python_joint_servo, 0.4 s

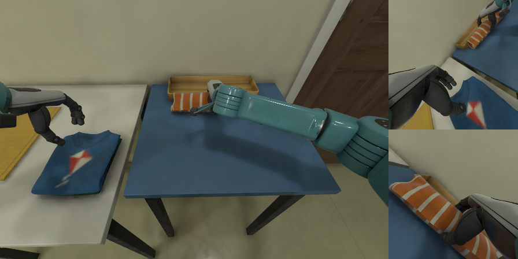R joints 89 21 -83 88 17 -68 75, 713 -54 33, 38 2 -93, 93 5 38, 56, tips 16 14 125, 21 85 125, 4 84 125. L joints -28 100 56 134 74 -66 50, 486 302 129, -1 0 -100, -99 14 1, 49, tips 15 -15 124, 21 -79 125, 4 -79 125. Torso joints 135. Base. Head 1 48. Camera 229 1 422, 67 1 -74, 2 -100 0
right.servo_j([1.559, 0.360, -1.440, 1.535, 0.293, -1.179, 1.314])
right.gripper.move(0.056)
right.move_thumb(0.016, 0.014, 0.125)
right.move_index(0.021, 0.085, 0.125)
right.move_middle(0.004, 0.084, 0.125)
left.servo_j([-0.494, 1.742, 0.970, 2.344, 1.296, -1.157, 0.865])
left.gripper.move(0.049)
left.move_thumb(0.015, -0.015, 0.124)
left.move_index(0.021, -0.079, 0.125)
left.move_middle(0.004, -0.079, 0.125)
torso.move(0.135)
base.move(0.000, 0.000, 0.000)
head.move(0.018, 0.839)

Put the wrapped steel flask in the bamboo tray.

right.servo_j([1.605, 0.366, -1.443, 1.557, 0.342, -1.205, 1.306])
right.gripper.move(0.040)
right.move_thumb(0.018, 0.046, 0.117)
right.move_index(0.021, 0.063, 0.122)
right.move_middle(0.004, 0.069, 0.123)
left.servo_j([-0.495, 1.740, 0.969, 2.346, 1.294, -1.156, 0.865])
left.gripper.move(0.050)
left.move_thumb(0.016, -0.014, 0.124)
